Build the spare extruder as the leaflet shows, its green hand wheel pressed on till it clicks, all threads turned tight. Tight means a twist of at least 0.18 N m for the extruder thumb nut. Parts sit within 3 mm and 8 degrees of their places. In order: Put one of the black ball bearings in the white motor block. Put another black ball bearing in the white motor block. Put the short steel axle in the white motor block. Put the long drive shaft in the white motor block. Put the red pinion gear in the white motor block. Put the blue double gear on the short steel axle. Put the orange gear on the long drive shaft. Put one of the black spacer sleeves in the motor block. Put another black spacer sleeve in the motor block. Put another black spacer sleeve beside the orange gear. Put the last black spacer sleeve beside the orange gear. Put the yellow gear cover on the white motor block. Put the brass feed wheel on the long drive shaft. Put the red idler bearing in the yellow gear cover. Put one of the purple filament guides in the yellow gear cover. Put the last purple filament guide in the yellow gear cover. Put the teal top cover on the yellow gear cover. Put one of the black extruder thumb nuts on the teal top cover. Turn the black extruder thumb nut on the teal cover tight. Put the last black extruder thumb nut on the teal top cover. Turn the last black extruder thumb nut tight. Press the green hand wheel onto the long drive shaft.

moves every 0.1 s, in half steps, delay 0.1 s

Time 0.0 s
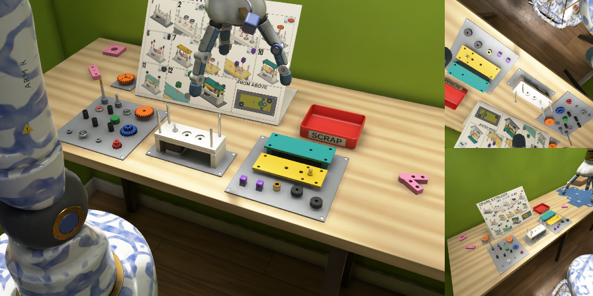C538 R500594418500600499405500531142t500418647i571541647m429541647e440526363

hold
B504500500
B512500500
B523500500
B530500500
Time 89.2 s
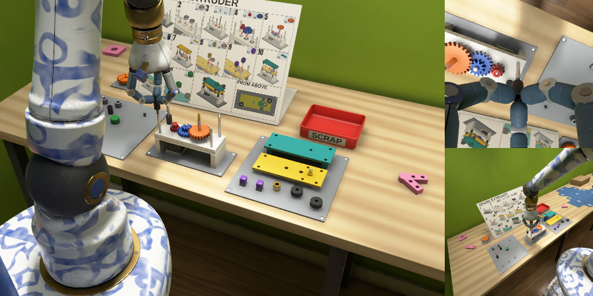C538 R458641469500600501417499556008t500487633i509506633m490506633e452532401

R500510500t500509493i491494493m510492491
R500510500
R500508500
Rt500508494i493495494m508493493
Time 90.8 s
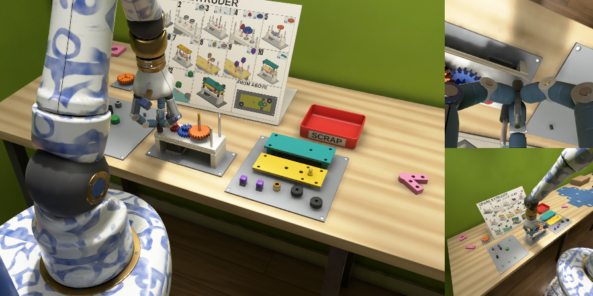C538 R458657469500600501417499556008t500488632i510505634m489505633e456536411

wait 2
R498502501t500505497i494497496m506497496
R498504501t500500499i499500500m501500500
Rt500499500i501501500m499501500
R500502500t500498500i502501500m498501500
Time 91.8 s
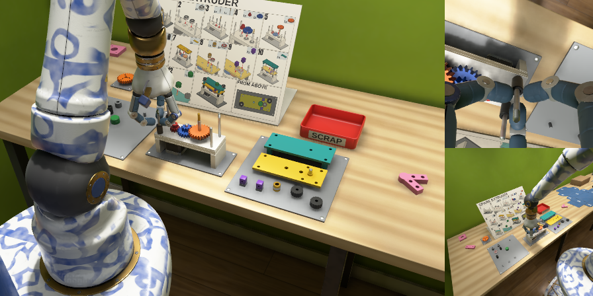C538 R457654469500600501417499556014t500484632i513507633m487506633e455535410

R500440500
R496438505500504500500t500497500
R474458527500516500500i501501499
R451486555498532501500
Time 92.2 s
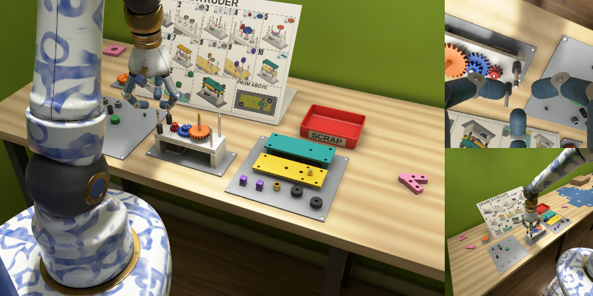C538 R457642470500600502418499558030t500477632i520511633m479511633e452532403

R435516571498544501500m500501499
R431532576501548502500
R432542573501550502500
R432546573501552502500
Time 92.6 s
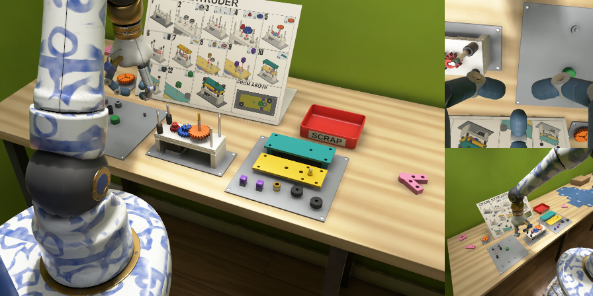C538 R444645484500600501440500580031t500476632i520511632m479512632e450537414

R432548573501552502500
R432548573501552502500
R435548571501550502500
R438546569503548501500
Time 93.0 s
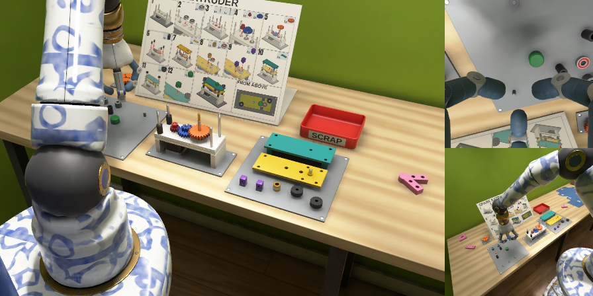C538 R430655499500600500473500596031t500476632i520511632m479512632e444547430

R448542558503538501500
R461536544503528501500
R479530524
R493524509
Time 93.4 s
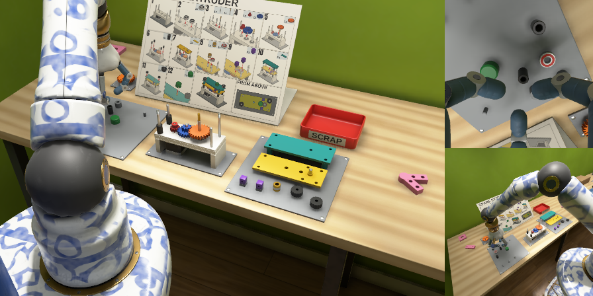C538 R420664510500600500497500600031t500476632i520511632m479512632e436558440

R500514500
R502506499500500500500
hold
hold
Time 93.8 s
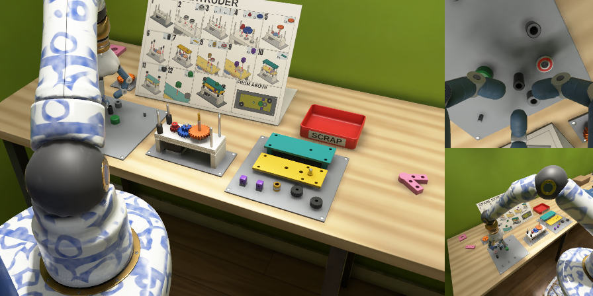C538 R419666510500600500498500600031t500476632i520511632m479512632e435560442

R500508500t500503500i498499500m502499500
R498516501t500505500i496498500m504498500
R499522503
R499522503t500504500i496498500m504498500
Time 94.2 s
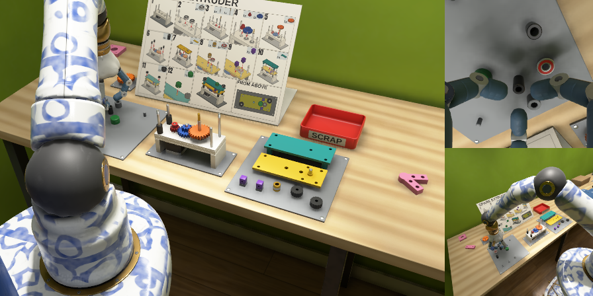C538 R419669510500600500498500600025t500480632i518510632m481511632e435561443

R501516502t500503500i496498500m504498500
R500510500t500503500i496498500m504498500
R500506500t500504500i496497500m504498500
Rt500504500i496497500m504498500
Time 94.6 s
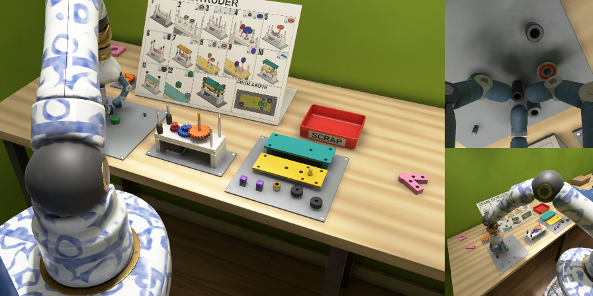C538 R419672510500600500498500600016t500484633i514508632m486509632e435563444

Rt500504500i496497500m504497500
Rt500504500i496498500m504497500
Rt500504500i496498500m504497500
Rt500501499i498499498m502499498
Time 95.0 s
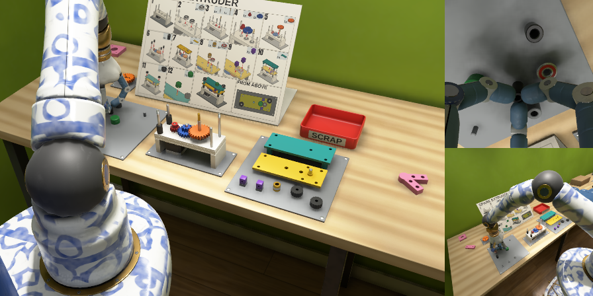C538 R419672511500600500498500600008t500488633i510506633m489506633e435563444

Rt500502497i496498496m504497496
Rm505497496
Rt500503497i495497496m505497496
Rt500504497
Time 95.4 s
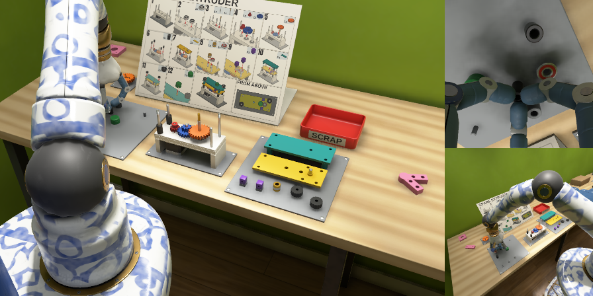C538 R419672511500600500498500600008t500487632i510505632m489506632e435563444

R500498500t500505497i494496496m506497496
R500486500
R502472496t500506497i493496495m507496495
R516452488t500506496i492495494m508495494
R532440479500502500500
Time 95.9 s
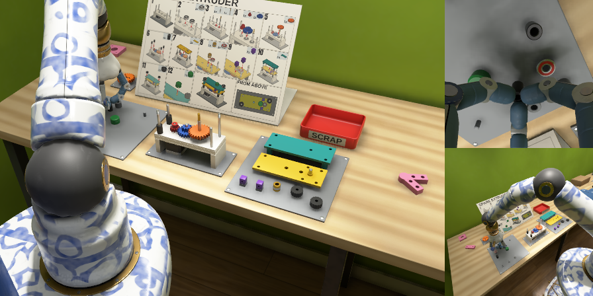C538 R420668510500600500498500600008t500487632i510505632m489506632e435562443

R554440466t500507495i491494493m509494493
R573446455500504500500
R585452447
R588456444498504501500
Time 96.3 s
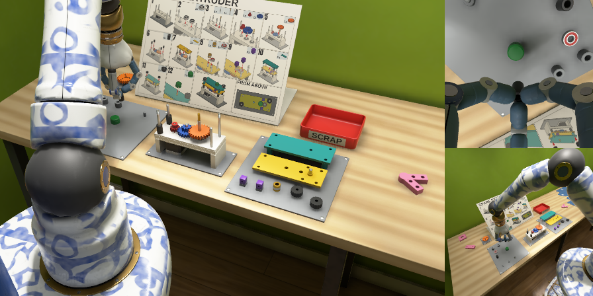C538 R432656503500600501500499600008t500487632i510505632m489506632e441551435

R588458444
R589460443497504499500
R590462444
R590464444499504498500
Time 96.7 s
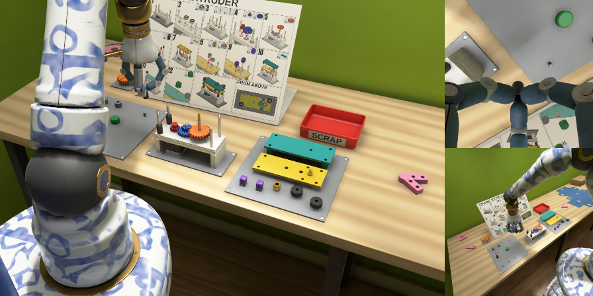C538 R450648491499600501502499600008t500487632i510505632m489506632e448542423

R589466445
R588468444499502498500
R589470443497504499500
R591472442
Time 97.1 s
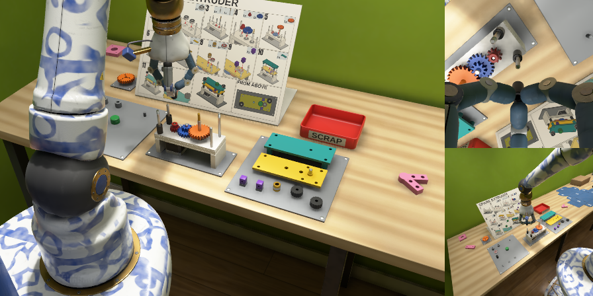C538 R468641479500600501504499600008t500487632i510505632m489506632e453536412

R589476443499504498500
R585484447
R573496455
R555508467498502501500
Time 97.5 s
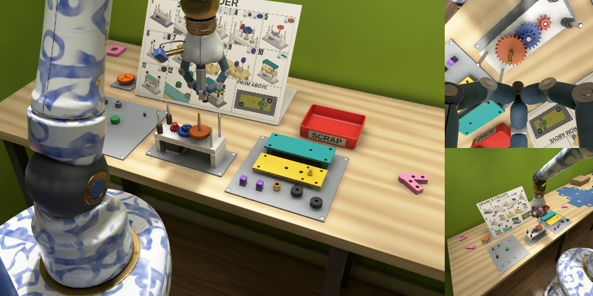C538 R487636468500600501506499600008t500487632i510505632m489506632e456533404

R529516483
R510520494
R502516499
R500510500499500498500
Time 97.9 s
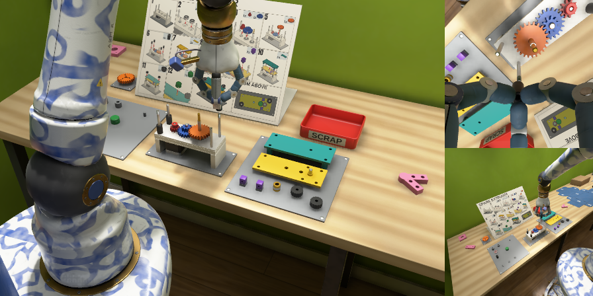C538 R492640465499600500507500600008t500487632i510505632m489506632e459533403

hold
hold
hold
R500502500502500499500
R498504501
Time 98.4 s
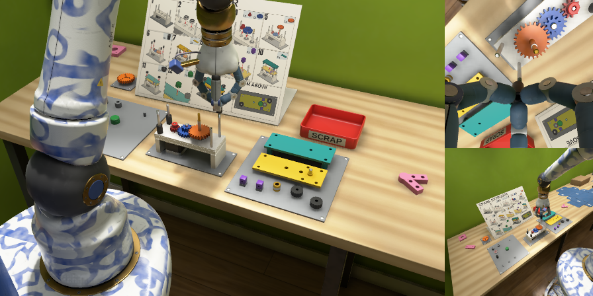C538 R492641465500600500507500600008t500487632i510505632m489506632e459534404

R499508503503500501500
R499510503
R500510500
R500510500
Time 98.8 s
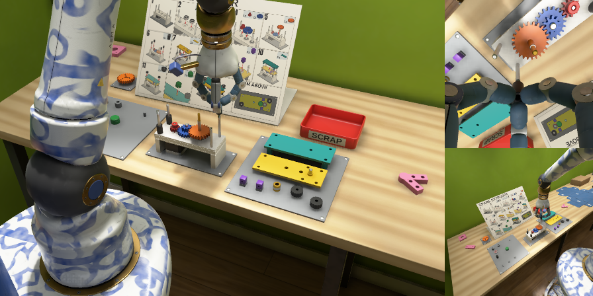C538 R492642465500600501507499600008t500487632i510505632m489506632e459534404

R500508500
hold
hold
hold
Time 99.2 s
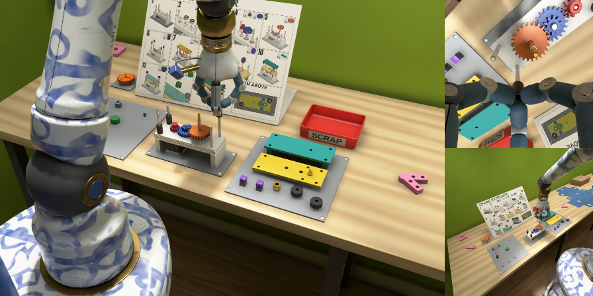C538 R492644465500600501507499600008t500487632i510505632m489506632e459534405

R500516500
R500532500
R500544500
R500548500
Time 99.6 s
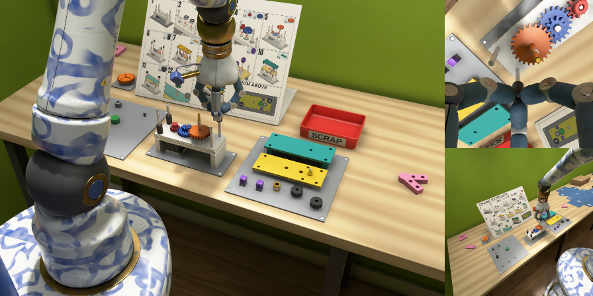C538 R492648465500600501507499600008t500487632i510505632m489506632e460535407

R500544500
R500536500
R500524500
R500514500
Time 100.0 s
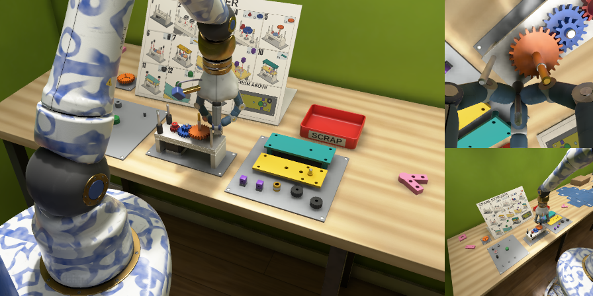C538 R492657465500600501507499600008t500487632i510505632m489506632e463538411

R500506500
hold
hold
R500502500t500504498i496496497m505497497
R500504500t500500499i499500500m501500500
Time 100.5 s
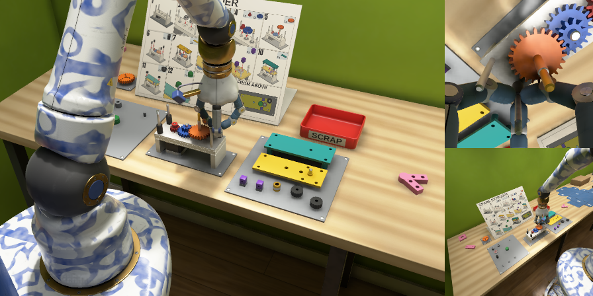C538 R492658465500600501507499600008t500487632i510505632m489506632e464539412

Rt500499500i501500500m499500500
R500500500t500498500i502501500m498501500
R500482500t500497500i503502500m497501500
R500464500t500496500i503502500m497502500
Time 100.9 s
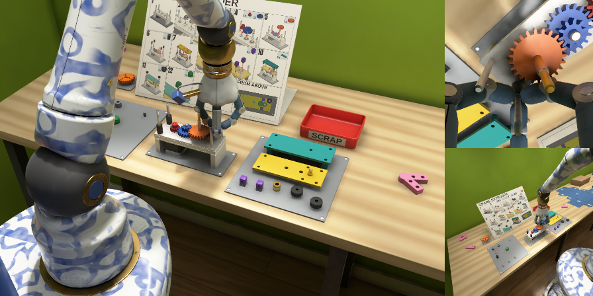C538 R492658465500600501507499600009t500487632i510505632m489506632e464539412

R499468498i504503500m497502500
R499486498
hold
hold
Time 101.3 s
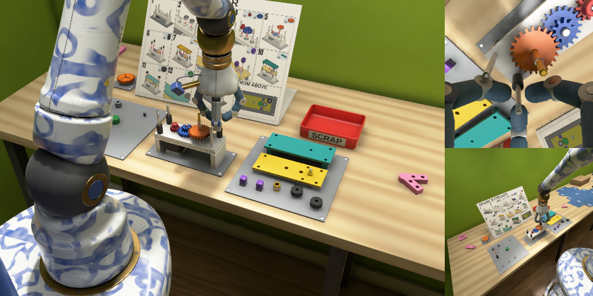C538 R492653465500600502507498600017t500483632i514508632m486508632e462537409

R497474502t500497501i503502501m497501501
R489448504t500494501i505503501m495503501
R464430514i505503500m495503500
R439430527500498500500
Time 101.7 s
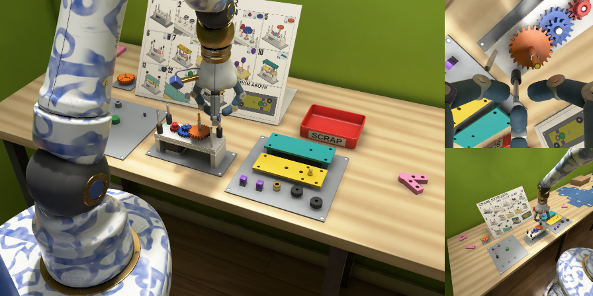C538 R491648465500600502507498600023t500480633i517510633m483510633e460535407

R417452540
R403478544498498501500
R396502548
R396518548
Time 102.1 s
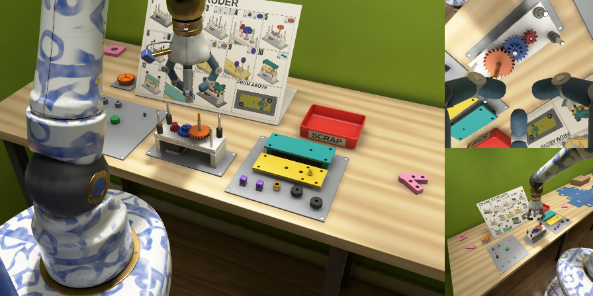C538 R475638473500600501506499600031t500477633i520512632m480512632e453533405

R397530549500498500500
R400534547
R399538546501498502500
R401538545
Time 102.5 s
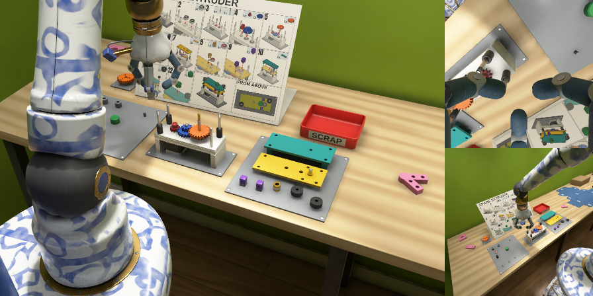C538 R454643482501600500505500600031t500477633i520512632m480512632e449536413

R399542546
R399542546501498502500
R402542546
R404540545
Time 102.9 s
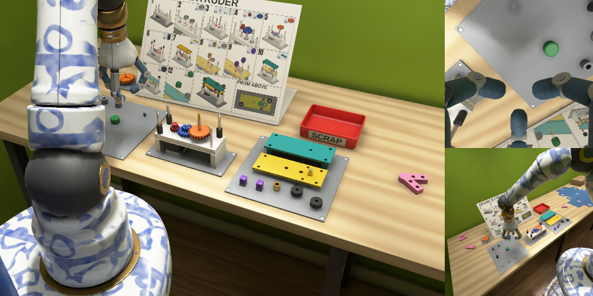C538 R433651492501600500504500600031t500477633i520512632m480512632e442543424

R402540546
R403538544501498502500
R421534535
R440530528
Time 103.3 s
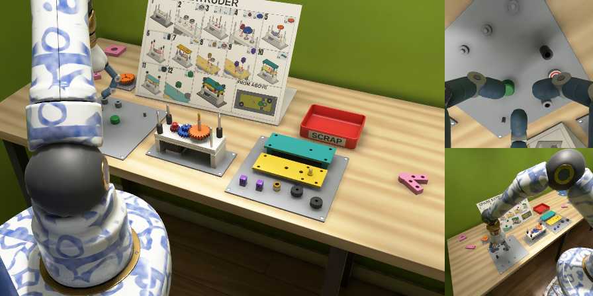C538 R413660501500600500503500600031t500477633i520512632m480512632e433553435

R468526517
R490522506
R500512500
R502506499
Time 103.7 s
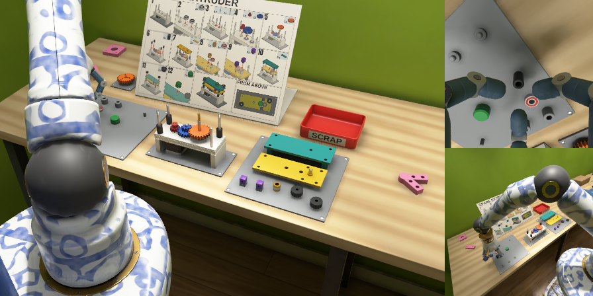C538 R404666505500600500503500600031t500477633i520512632m480512632e428559440

hold
hold
hold
hold
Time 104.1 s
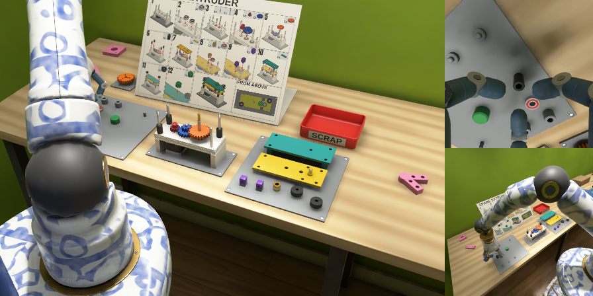C538 R404667505500600501503499600031t500477633i520512632m480512632e428559440

R500506500t500506499i496498500m504498500
R501516502499500498500
R501522502t500505500i496498500m504498500
R499520503t500503500i496497500m504497500
R500516500t500503500i496497500m504497500
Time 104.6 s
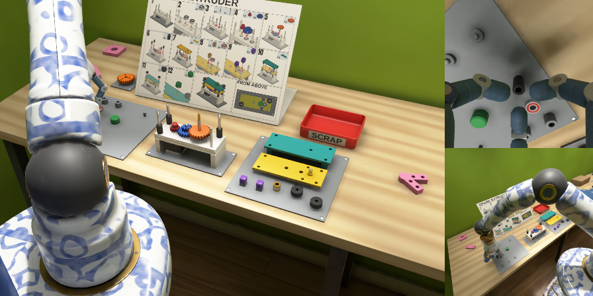C538 R404669505501600500503500600022t500482632i517510632m483510632e428561441

R500512500t500503500i496497500m504497500
Rt500504500i496498500m504498500
Rt500504500i496498500m504498500
Rt500504500i496498500m504498500
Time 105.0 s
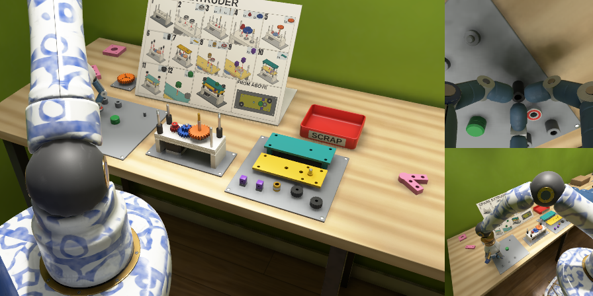C538 R404672505501600500503500600013t500485632i513507632m487507632e427562442

Rt500504500i496498500m504498500
Rt500500499i498499499m502499499
Rt500502497i495497496m504497496
Rt500503497
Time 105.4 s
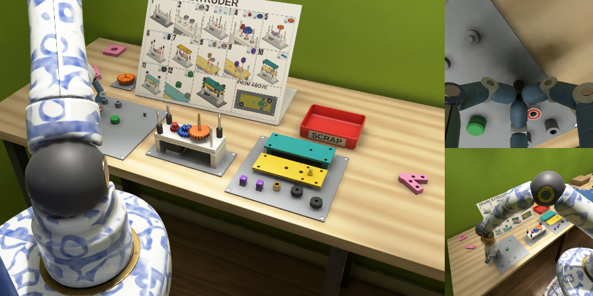C538 R404672505501600500503500600008t500488633i511506633m490506633e427562442

Rt500505497i494496495m506497496
Rt500506497i493496495m507497496
Ri492495495m508496495
R500498500t500507497i492495494
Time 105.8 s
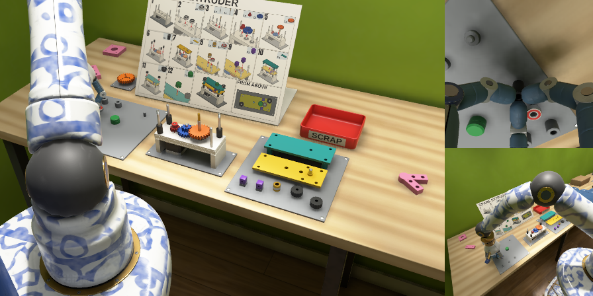C538 R404672505501600500503500600008t500488632i510506633m490506633e427562442

R500488500t500507496i491494493m509495494
R502470499i490493492m510495493
R510448494500498500500t500508495
R524432486498496501500t500508494i489492491m511494492
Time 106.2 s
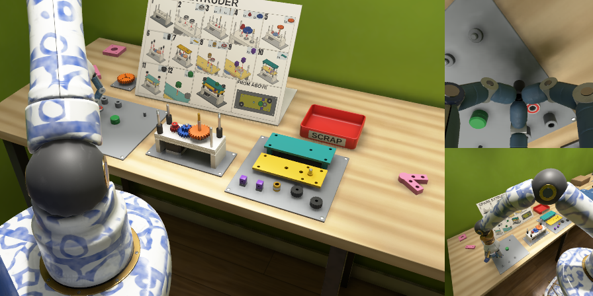C538 R405668505501600500503500600008t500488633i510506633m490506633e428561441

R548428472498494501500
R568432458500492500500
R582442450499492498500
R589452445499492498500
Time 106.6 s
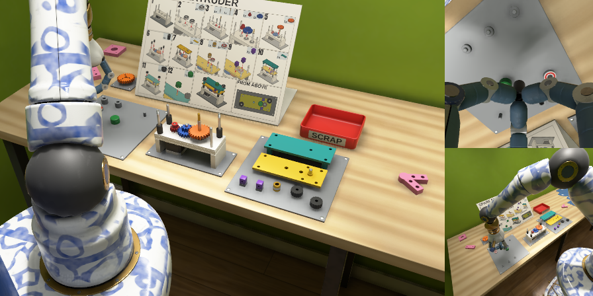C538 R415654499500600501498499600008t500488633i510506633m490506633e434550433

R593460445499492498500
R594464442499492498500
R594468442497490499500
R595470444497490499500
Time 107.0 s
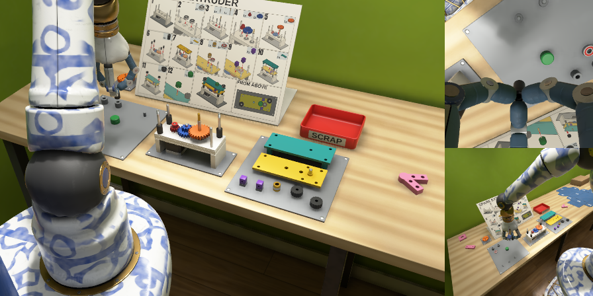C538 R434645487501600501492499600008t500488633i510506633m490506633e442540420

R595472444499492498500
R596474443499492498500
R595474441499492498500
R596478443497492499500
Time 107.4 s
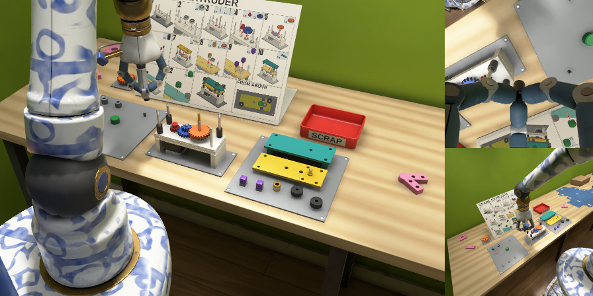C538 R454639476501600501486499599008t500488633i510506633m490506633e448533408

R595480444499492498500
R596484443499490498500
R595492441499490498500
R590502444499492498500
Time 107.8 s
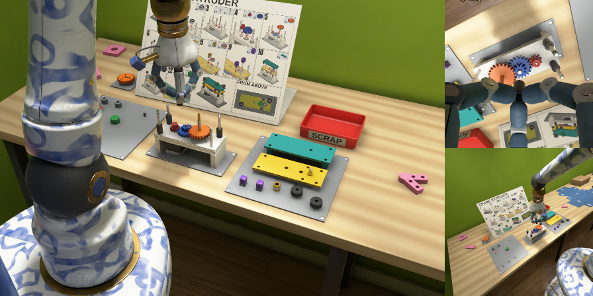C538 R474636464500600501479499598008t500488633i510506633m490506633e450530398

R572514457
R552526470499498498500
R526528485
R509524495
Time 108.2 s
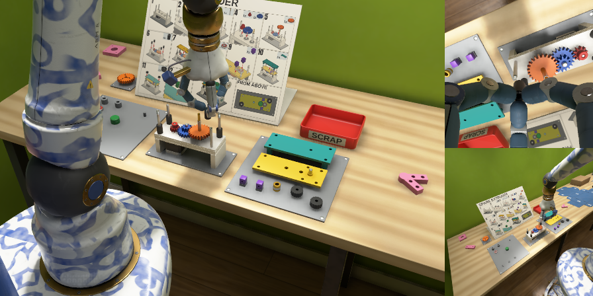C538 R487639455501600501476500597008t500488633i510506633m490506633e454530396

R500516500
R501510502
hold
hold
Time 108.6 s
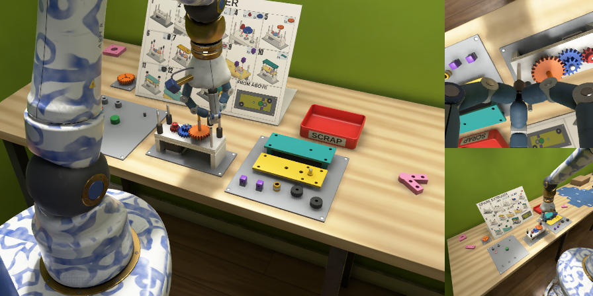C538 R488642455501600500476500597008t500488633i510506633m490506633e455531397

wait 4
R500502500497500499500
R498504501493500500500
R498508501491500501500
R498510501t500509494i489491491
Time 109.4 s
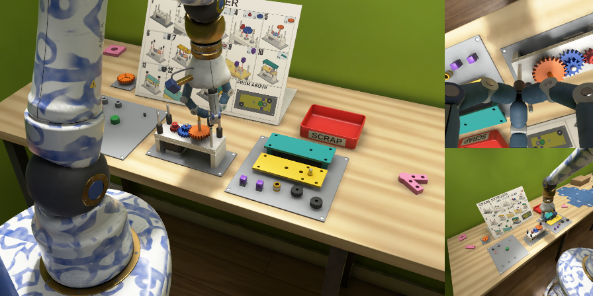C538 R488643455501600498476502597008t500488633i510506633m490506633e455531399

R499510498
R499510498
R500508500
hold
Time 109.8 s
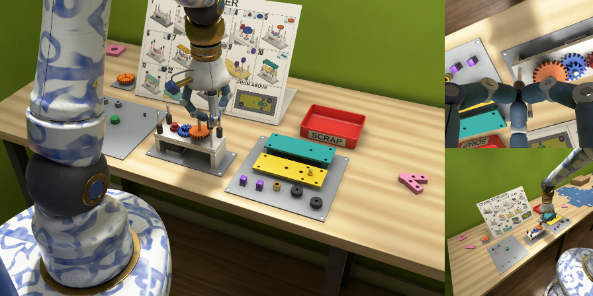C538 R487645455501600496476504597008t500488633i511505633m490506633e456532401

hold
hold
R500512500
R500526500
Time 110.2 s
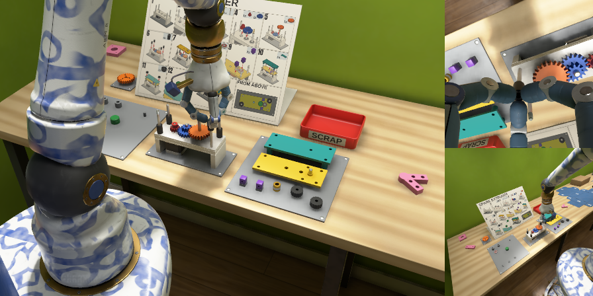C538 R487646455501600496476504597008t500488633i511505633m490506633e456532401

R500538500
R499542498
R499538498
R499530498
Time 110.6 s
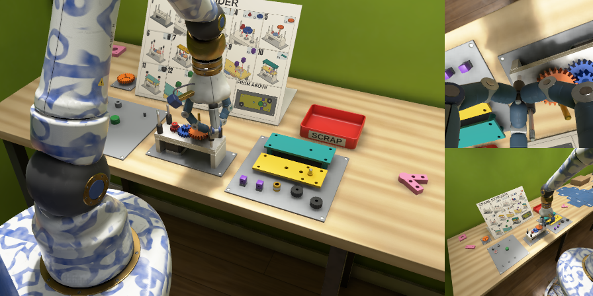C538 R488653455501600496476504597007t500488633i511505633m489506633e459534405

R499520498
R499512498
hold
Ri488494490m512494491
